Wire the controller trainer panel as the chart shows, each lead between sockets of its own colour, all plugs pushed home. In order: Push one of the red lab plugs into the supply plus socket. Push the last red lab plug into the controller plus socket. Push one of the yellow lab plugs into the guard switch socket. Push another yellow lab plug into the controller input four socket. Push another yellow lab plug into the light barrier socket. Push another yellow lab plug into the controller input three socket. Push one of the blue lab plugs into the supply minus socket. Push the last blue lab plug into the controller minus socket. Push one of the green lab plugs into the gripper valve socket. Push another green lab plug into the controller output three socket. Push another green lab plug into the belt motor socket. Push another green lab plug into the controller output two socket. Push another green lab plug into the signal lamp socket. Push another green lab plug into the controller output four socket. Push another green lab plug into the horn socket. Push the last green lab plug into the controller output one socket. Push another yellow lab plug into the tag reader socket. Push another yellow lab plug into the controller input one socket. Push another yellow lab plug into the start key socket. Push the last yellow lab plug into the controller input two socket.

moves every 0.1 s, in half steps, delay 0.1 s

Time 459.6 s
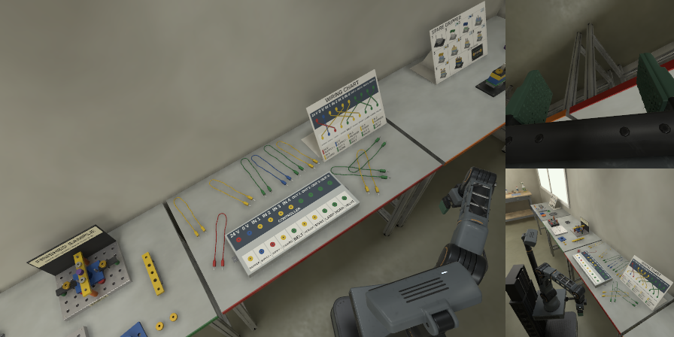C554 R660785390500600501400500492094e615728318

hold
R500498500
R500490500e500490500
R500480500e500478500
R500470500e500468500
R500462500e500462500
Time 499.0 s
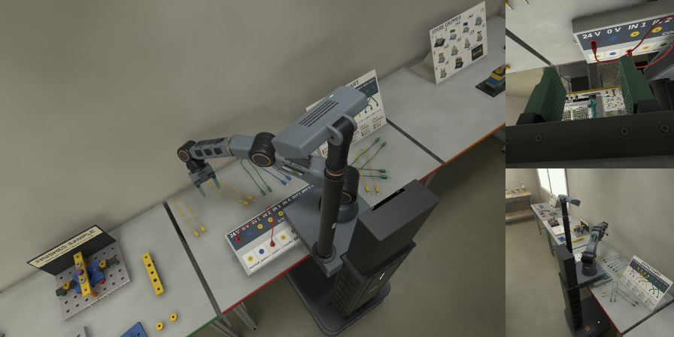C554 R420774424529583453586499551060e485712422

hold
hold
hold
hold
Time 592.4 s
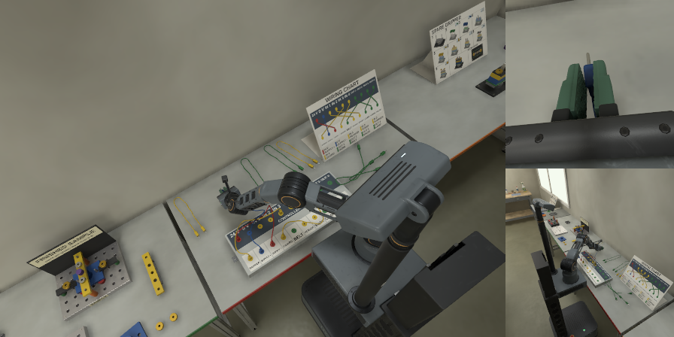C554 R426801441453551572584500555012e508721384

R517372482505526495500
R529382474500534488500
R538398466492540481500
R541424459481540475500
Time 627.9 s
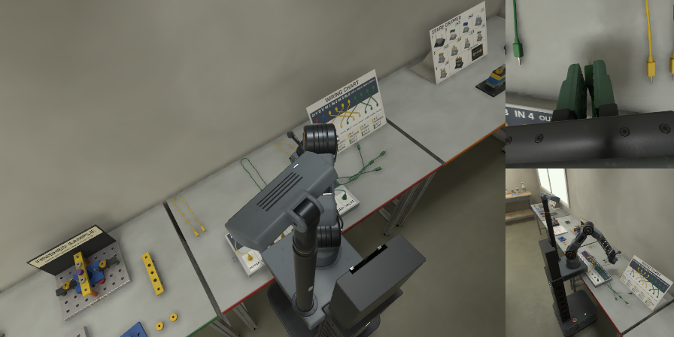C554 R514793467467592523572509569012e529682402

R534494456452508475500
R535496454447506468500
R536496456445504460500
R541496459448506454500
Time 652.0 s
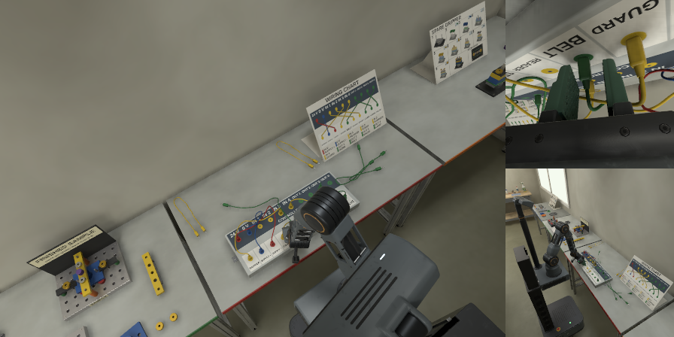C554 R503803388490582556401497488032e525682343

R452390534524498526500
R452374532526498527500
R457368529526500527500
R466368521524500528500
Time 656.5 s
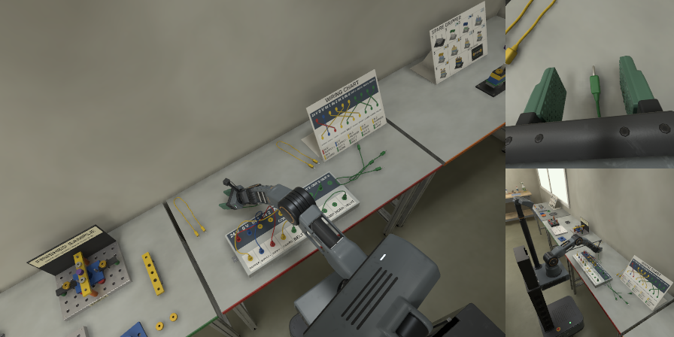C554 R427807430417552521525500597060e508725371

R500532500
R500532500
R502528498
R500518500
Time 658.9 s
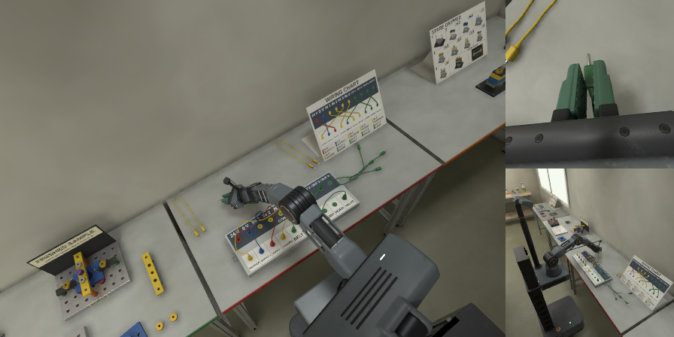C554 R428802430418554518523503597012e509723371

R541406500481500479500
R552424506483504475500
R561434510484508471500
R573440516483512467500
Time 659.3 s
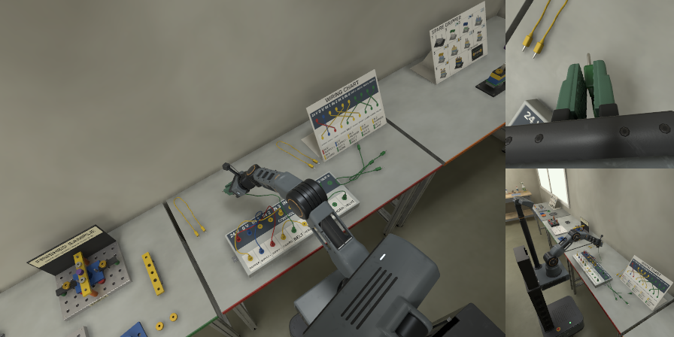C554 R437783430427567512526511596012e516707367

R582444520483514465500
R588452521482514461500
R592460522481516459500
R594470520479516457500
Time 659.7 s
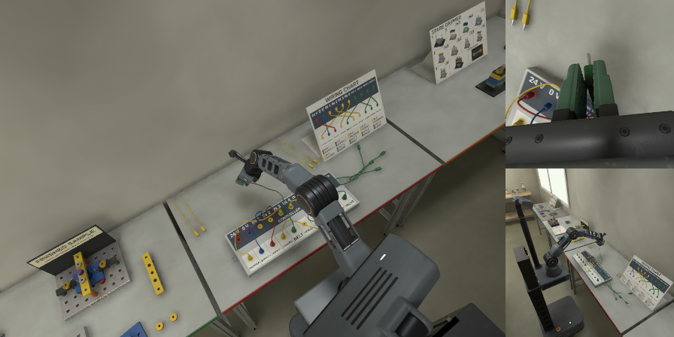C554 R454772434447585508538515591012e522698364

R593478518477516458500
R593486518477516458500
R595494517479516457500
R595500517479516457500
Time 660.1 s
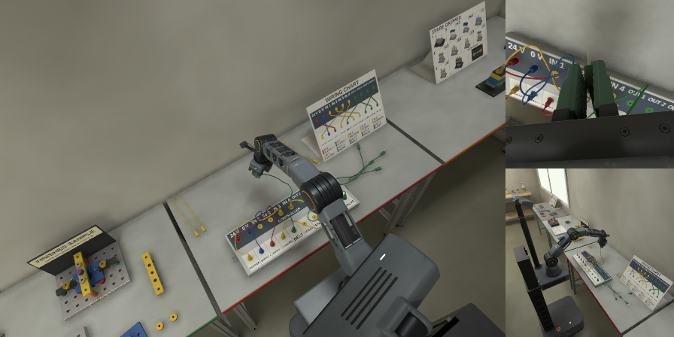C554 R473768437474597499553515584012e526698366

R593504516477516458500
R593516516475514458500
R593528516475514458500
R591542514476514460500
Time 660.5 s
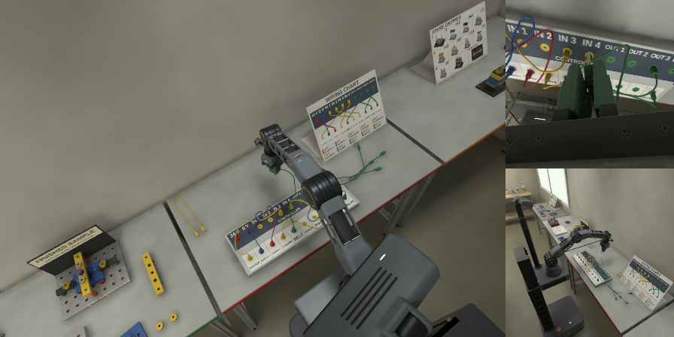C554 R493770440502599484565511575012e527705372

R590556512476514460500
R593572505478514462500
R591582494481514465500
R583586475484510473500
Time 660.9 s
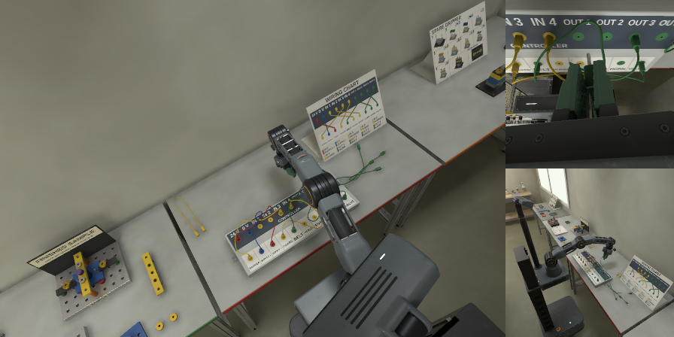C554 R512783442526591467575503566012e529719381

R572582461488506482500
R553562459
R534540465
R514518479500500500500
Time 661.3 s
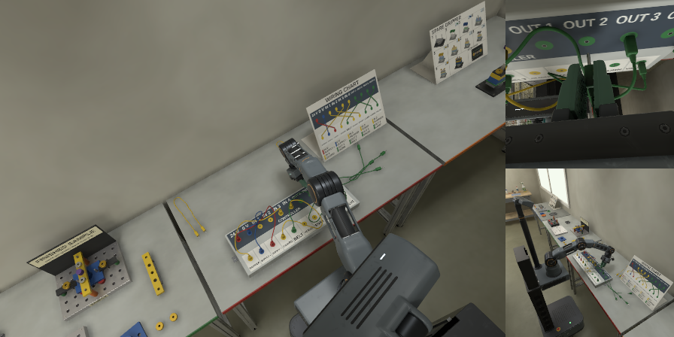C554 R525798435534585459578500563012e532721383

hold
R500500500
hold
R500502500
R500508500
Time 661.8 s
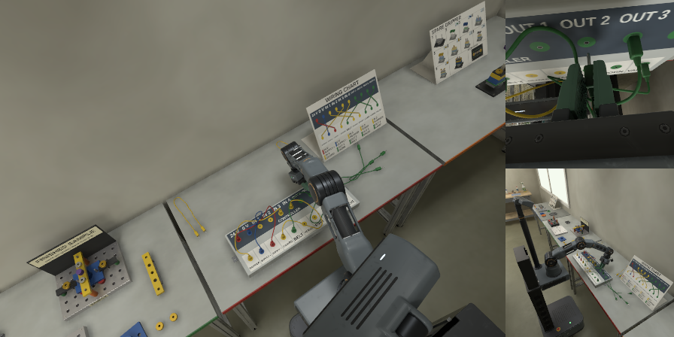C554 R526799433534585459578500563012e533718382

R500516500
R500518500
R500514500
R500512500
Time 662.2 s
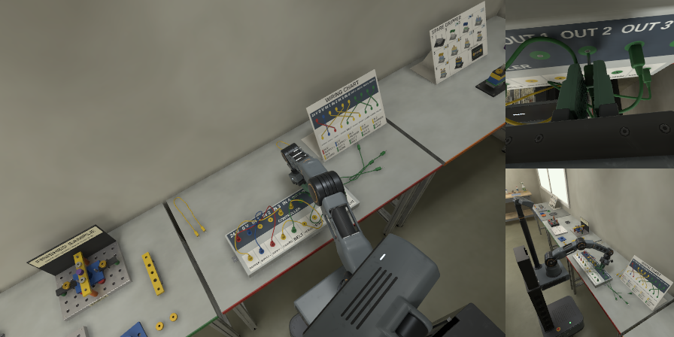C554 R526802433534585459578500563012e533720383

R500512498
R500510500
hold
hold
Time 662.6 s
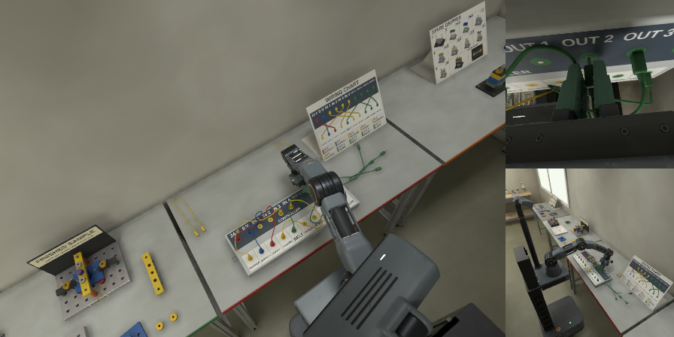C554 R526804433534585459578500563012e533721383

hold
R500508500
R500516500
R500522500
R500524500
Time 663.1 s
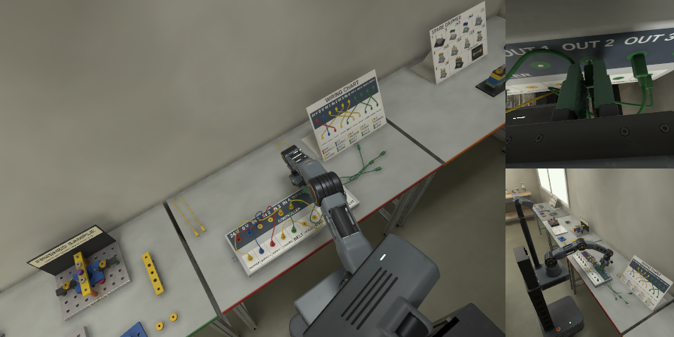C554 R526805433534585459578500563012e532722384

hold
hold
R500502502500500500500
hold
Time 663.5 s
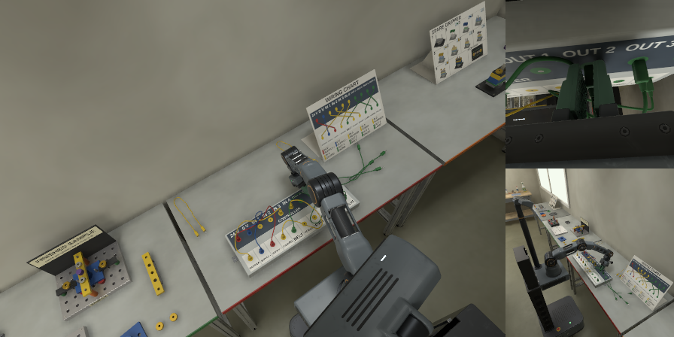C554 R526807433534584459578500563012e532724384

hold
hold
R500500500500500500500
hold
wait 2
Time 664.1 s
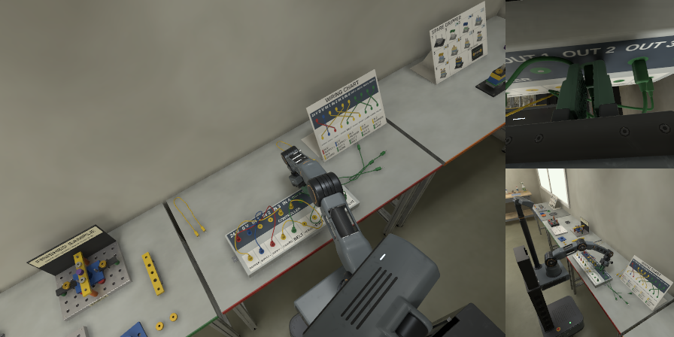C554 R526807433534584458578500563012e532723384

R500500500500500500515
R500500500500500500512
hold
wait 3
R500500500500500500508
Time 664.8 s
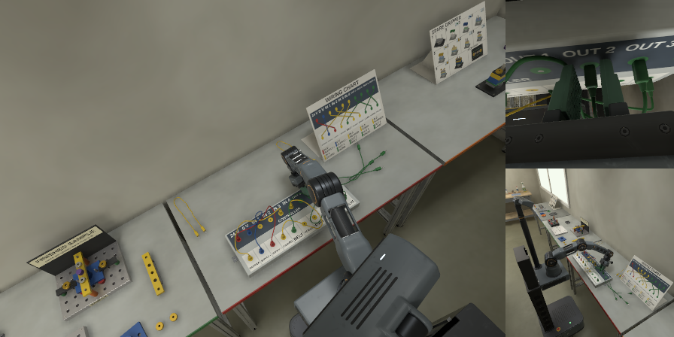C554 R526807433534584458578500563024e532723384

R495488507500498500500
R489468518
R490436529498490500500
R492402532494478501500
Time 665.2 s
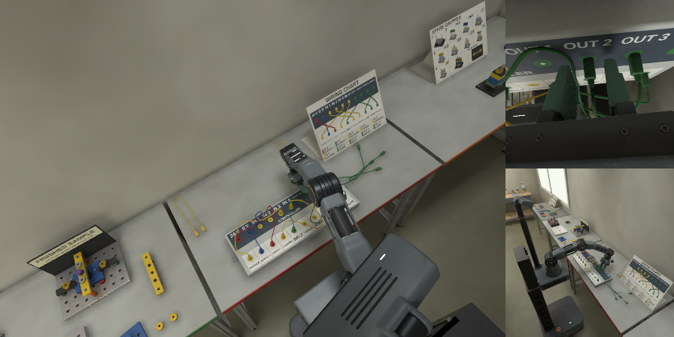C554 R525802435535584459577500564032e532724384

R504382530488462502500
R519380523482446502500
R534394517473438499500
R541412512469434498500
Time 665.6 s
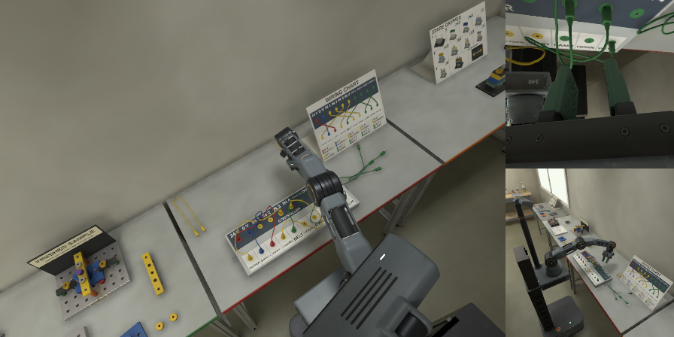C554 R527779441546581463554508584032e532720382

R544428507465436497500
R544436505462436495500
R542446506460440496500
R542456508460442494500
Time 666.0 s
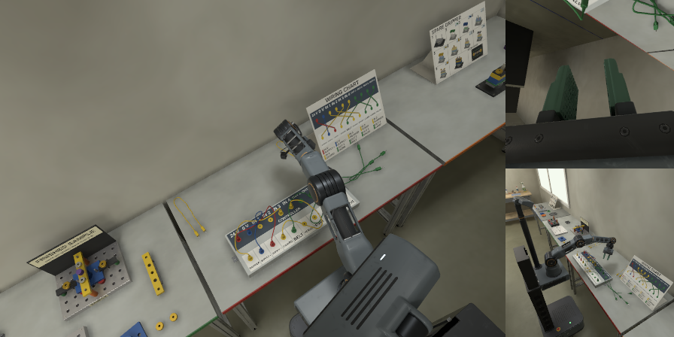C554 R536764443563572470511530595032e532714380

R542464508458444494500
R540470506456444493500
R538476506454446493500
R537480509453448491500
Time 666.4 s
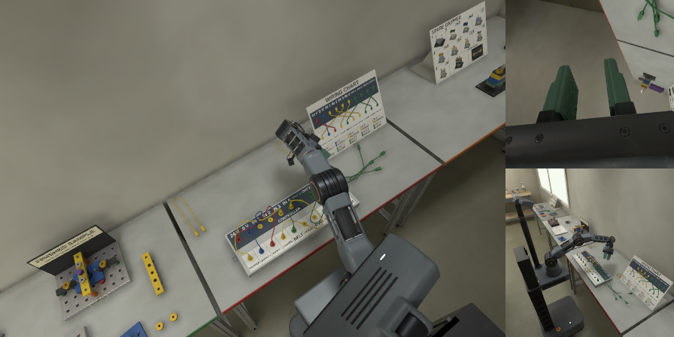C554 R545756444577560478477558578032e533709378

R537484511451450492500
R535486511451452492500
R535488509451452490500
R535492509451452490500
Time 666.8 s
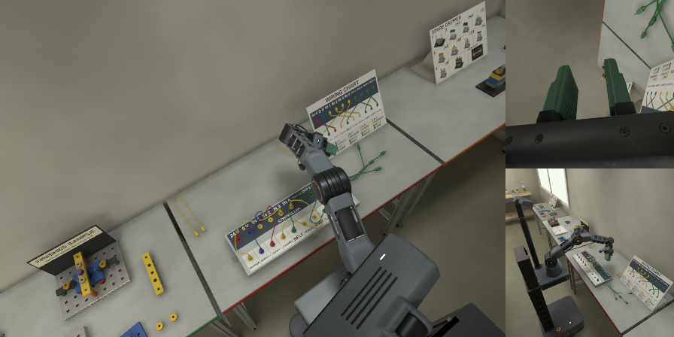C554 R552753446586549488459581542032e535705376

R533494510451454490500
R531496510451456490500
R529500510451456488500
R527502511451456488500
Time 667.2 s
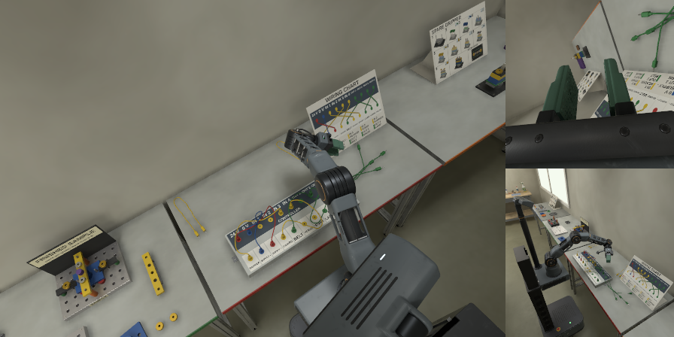C554 R559752448591541502459591496032e537700373

R527506511451456488500
R527510511451456488528
R529516510451456488500
R527518513451456488500
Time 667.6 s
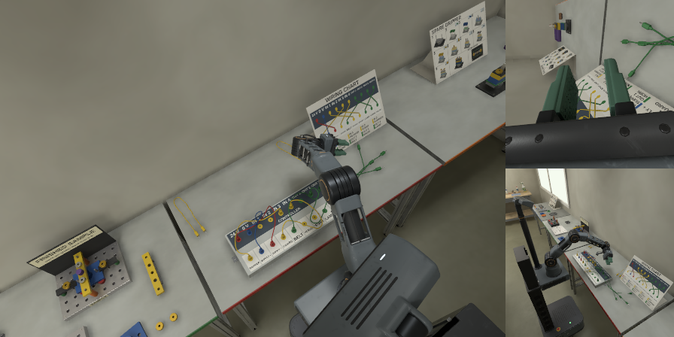C554 R565754450592536518476585453032e539696370

R525522513450458486500
R525524513450458486500
R525528511451458488500
R524532509451456488500
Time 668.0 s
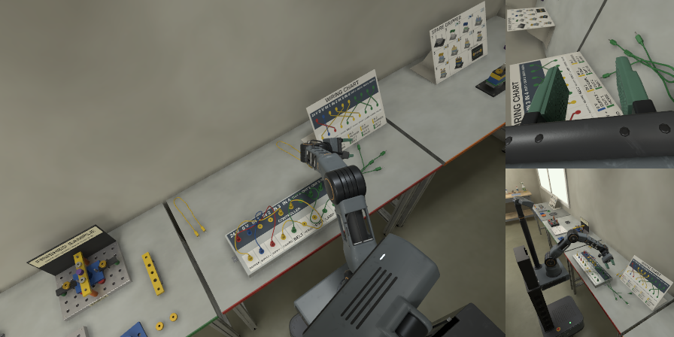C554 R571758453587536533503563422058e543694369

R522536508452456487500
R520538506452454487500
R516540501452454485500
R514542497452454485500
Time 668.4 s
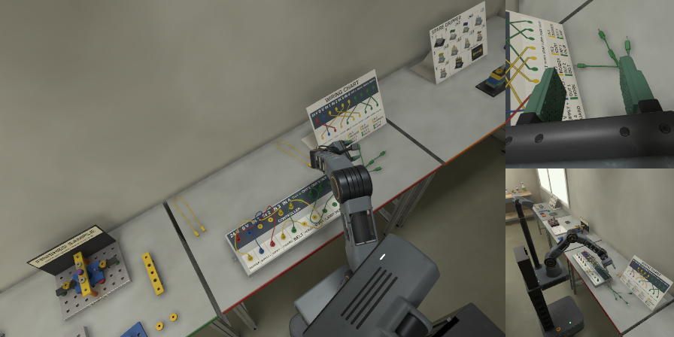C554 R575766455578543546536531412060e547692368

R511540494457458488500
R509534492465464491500
R505522493476476493500
hold
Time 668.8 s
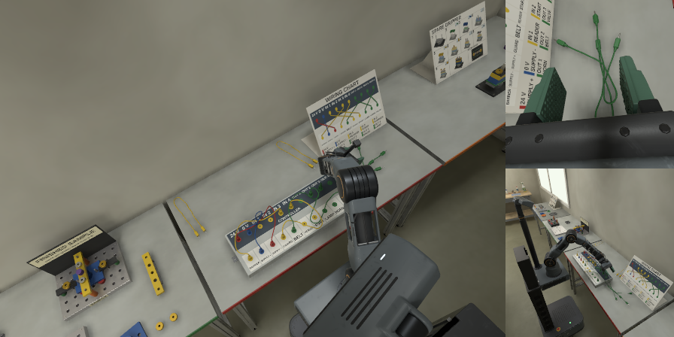C554 R577774454568551554561502421060e550690367

hold
R502500500503504504500
R509500502509516516500
R515500505519530531500
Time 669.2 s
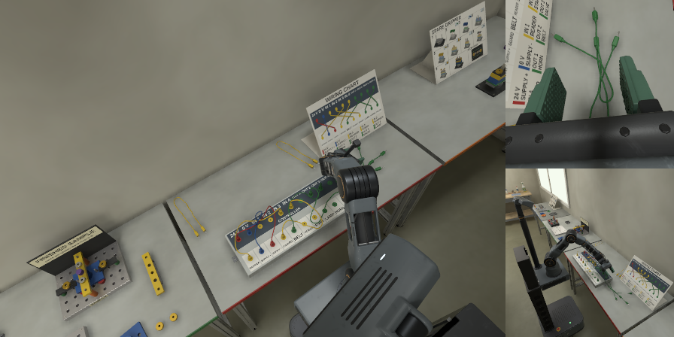C554 R578774453567552553561502421060e550690366

R516500509524540540500
R514500509525544544500
R512500510527546543500
R511498512527544543500
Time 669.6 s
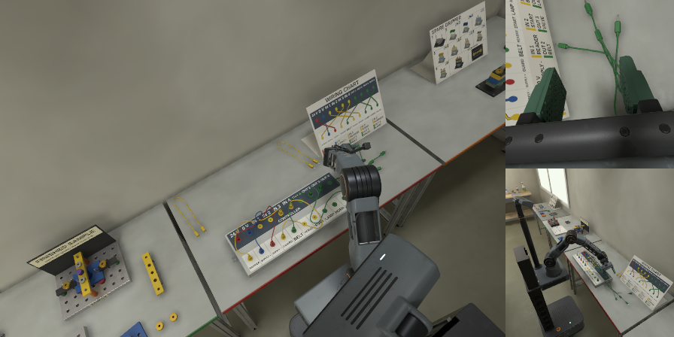C554 R581774455564563544532530410060e552690367

R507498513527544543500
R503496516527544543500
R501496516527544543500
R502498518527542541500
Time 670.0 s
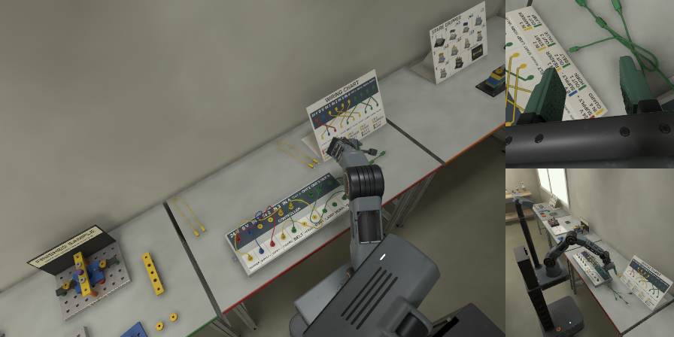C554 R582774458556573539490552415060e555691368

R502500518527542541500
R500500518525544544500
R500500518523544544500
R500500518523544542500
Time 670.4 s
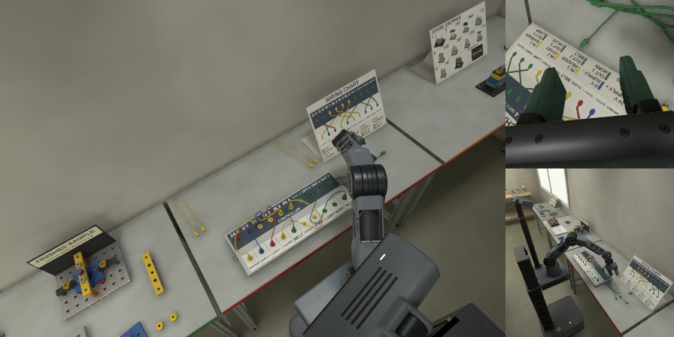C554 R582774462543582538448557436060e558692369

R500502518523544542500
R500502518521546543500
R502502520521546545500
R502504520521546543500
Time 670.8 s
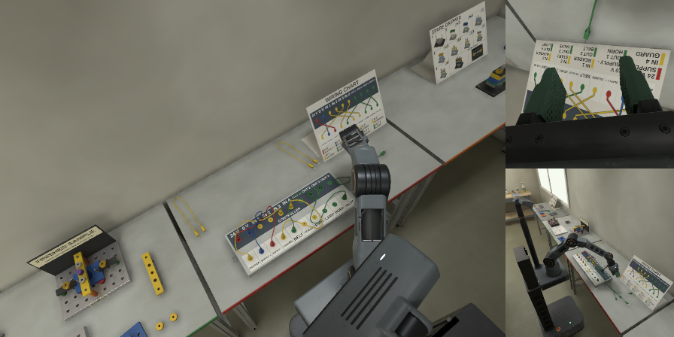C554 R582774466529587539416543467060e561694370

R502504520519546543500
R502504520517546543500
R502504522517546543500
R502504522517546543500
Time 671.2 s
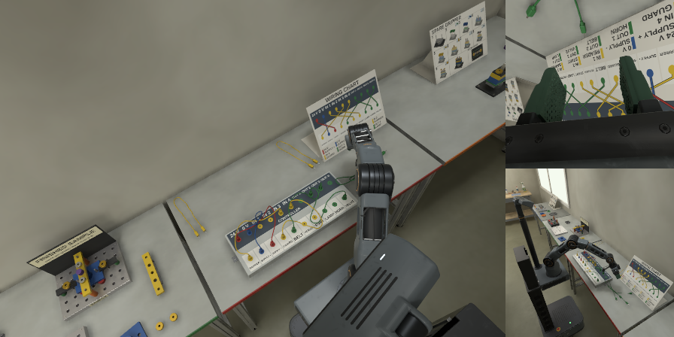C554 R583775470516588544401516503060e564696372

R502502522517548545500
R505502524516548546500
R505504524513546544500
R505504524513546544500
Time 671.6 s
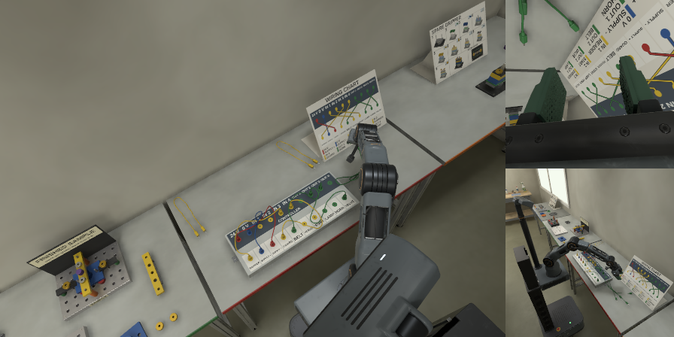C554 R583776475503586551409481537060e567698373

R505504524513548544500
R505504524512548547500
R505506524511546545500
R507506523511546545500
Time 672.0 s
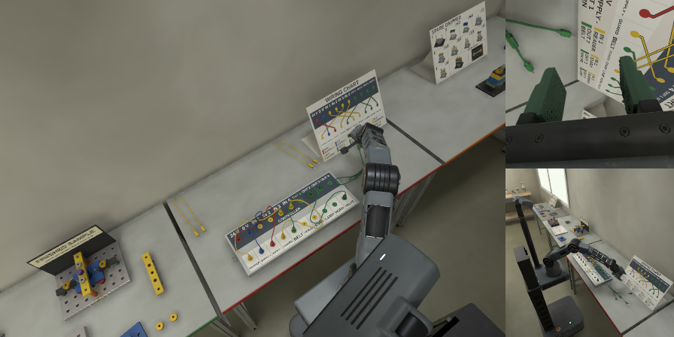C554 R584776480494581559438451561060e570701375

R507508523510546547500
R509508523508546547500
R511510522508546547500
R511508524510546547500
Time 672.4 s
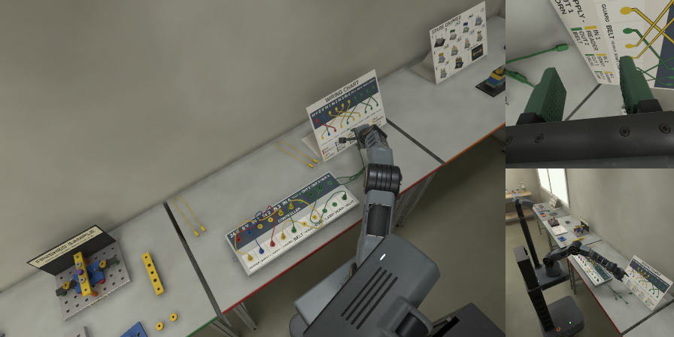C554 R586778485489574567480433571060e572705377

R511512522508546547500
R511512524508546547500
R513512524506546548500
R513514524506546548500
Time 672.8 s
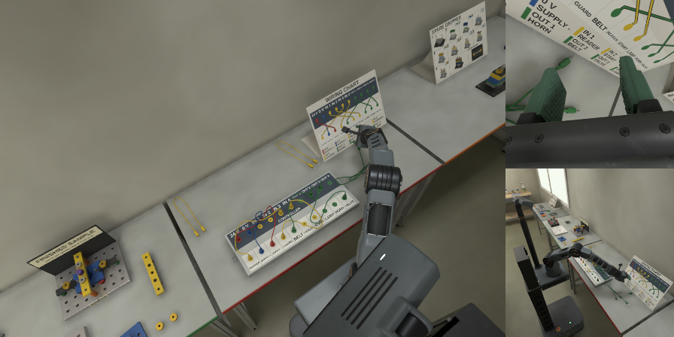C554 R588780490488565575529430566060e574709379

R513516524506546548500
R513520522506544548500
R513520522506544550500
R513524522506544550500
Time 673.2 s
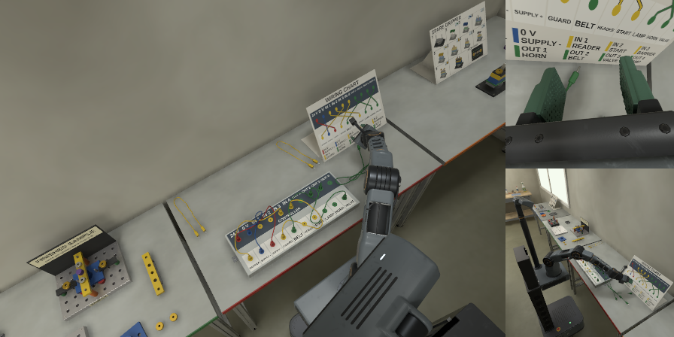C554 R591784495492559580570446547060e575715382

R513528522506544550500
R514534518506544550500
R513536512505536542500
R510538508502528532500
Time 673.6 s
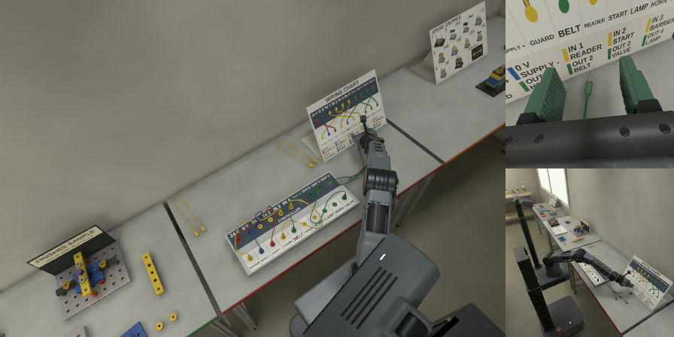C554 R594791499497553585595476519060e576722385

R508538509502524528500
R508538509503522526500
R507542505502518520500
R504546501501512514500
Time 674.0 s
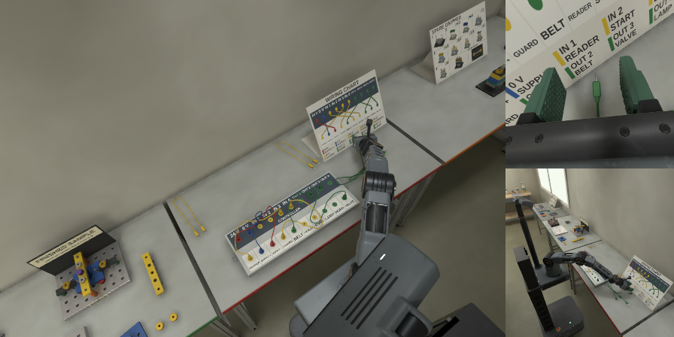C554 R596799500501551586600496502060e576729387

R502532500
R500512500500502502500
R500498500
hold
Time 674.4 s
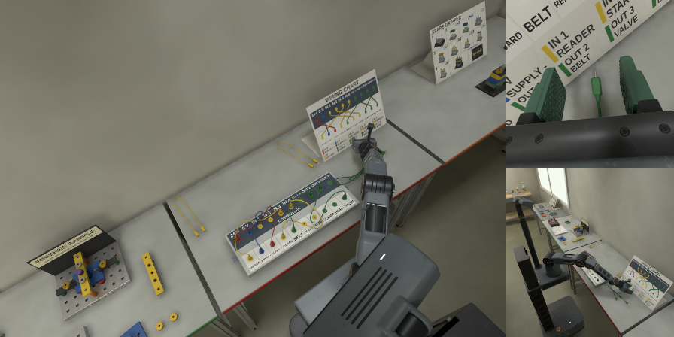C554 R596804500502551586600501498060e576734388

R500502500500500500461
R502510500
R502520498
R502526498500500498500
R502528498
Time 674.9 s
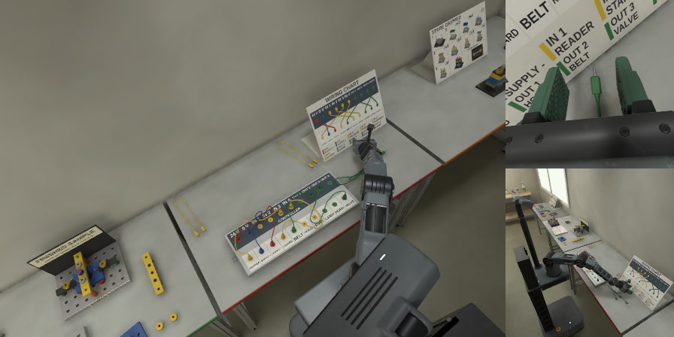C554 R596806500502551586600501498048e577736388

R500530500
R500534500500502500500
R500528500
R500520498
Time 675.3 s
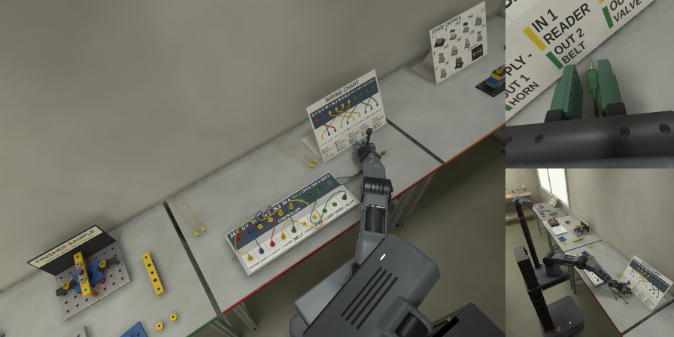C554 R597812500502551586600500497021e577741389

R500508500
R500504500
hold
hold
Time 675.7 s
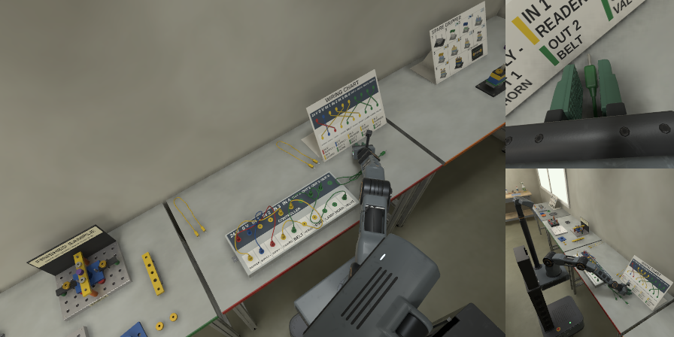C554 R597815500503551586600500497021e577743389

R500502500500500500479
hold
R500502500
hold
hold
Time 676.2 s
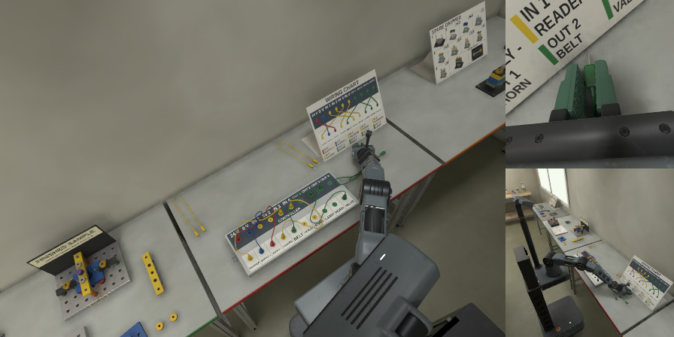C554 R597815500503551586600500497013e577744389

hold
hold
hold
hold
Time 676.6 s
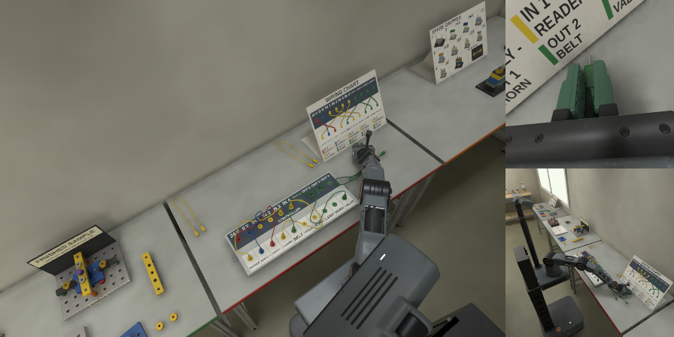C554 R597815500503551586600500497012e577744389

R500470502500498500500
R499436506500496498500
R500398508503496493500
R501382506503494487500
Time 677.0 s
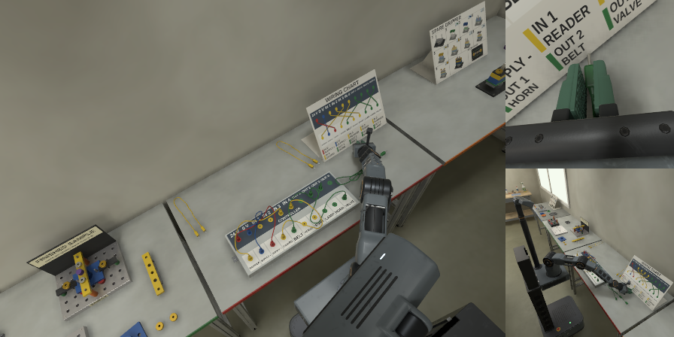C554 R597809501502551586600499498012e577739388

R500368502504490481500
R502366498505486476500
R501366494506482470500
R502368489508480462500
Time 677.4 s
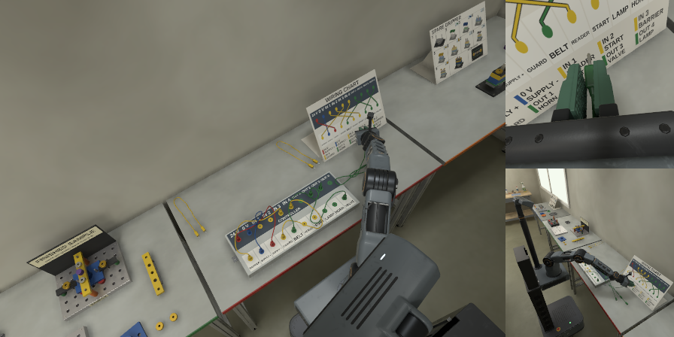C554 R597783501503548588599486505012e576721384

R501370485509480455500
R500370482510478451500
R498376480512476447500
R498384480513478444500
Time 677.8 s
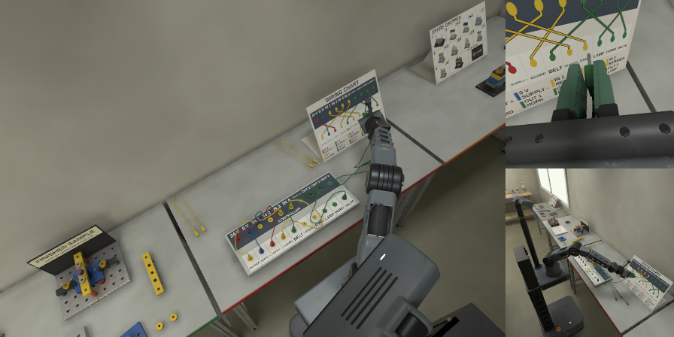C554 R597755498504542591588456517012e574705377

R498388482513480442500
R498388482513480442500
R500390482515482442500
R501392484516484440500
